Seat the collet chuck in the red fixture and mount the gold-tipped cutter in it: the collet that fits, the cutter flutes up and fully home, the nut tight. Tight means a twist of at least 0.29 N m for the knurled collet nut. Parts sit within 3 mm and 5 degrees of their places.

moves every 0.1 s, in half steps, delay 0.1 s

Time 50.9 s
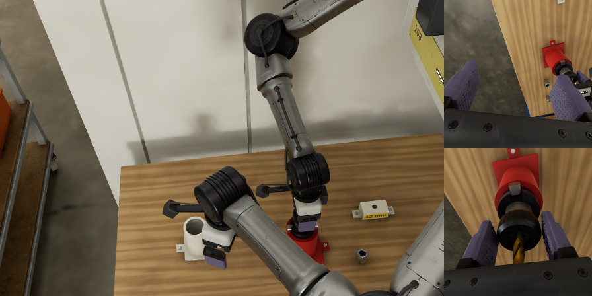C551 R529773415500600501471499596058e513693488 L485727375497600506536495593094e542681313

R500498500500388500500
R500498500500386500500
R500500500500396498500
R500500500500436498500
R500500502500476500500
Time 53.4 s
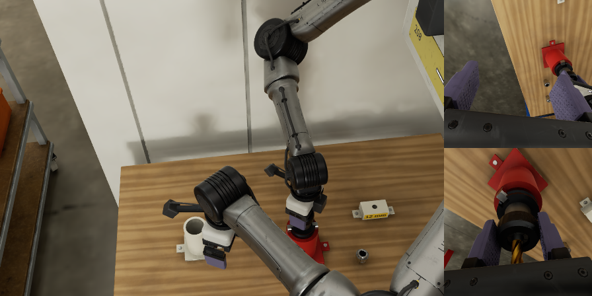C551 R529773416500600500569500572049e522704494 L485727375497600506536495593094e542681313

R502500496500616500500
R502500496500616500500
R502500496500614500500
R502500496500614500500
R502500496500616500500
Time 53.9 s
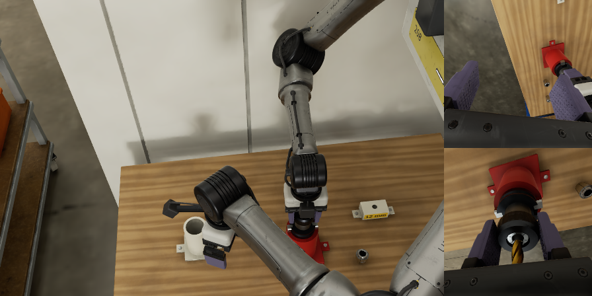C551 R529773416500600500598500479049e534716496 L485727376497600506536495593094e542681313

R502500496500616500500e552536497
R500500496500616500500
R500500496500616500500
R500500496500616500500
R500500496500616500500
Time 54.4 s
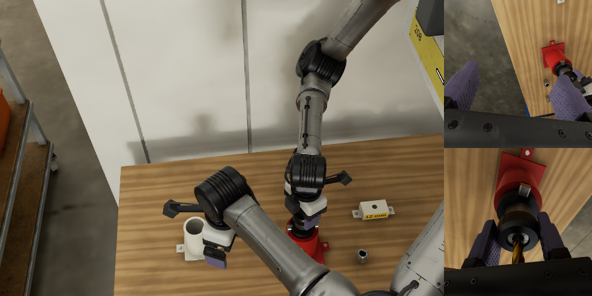C551 R529773416500600500533500406049e549725495 L485727376497600506536495593094e542681313

R500500496500616500500e562528478
R500500498500616500500
R500500498500614500500
R500498498500616500500
R500498498500616500500e567516461
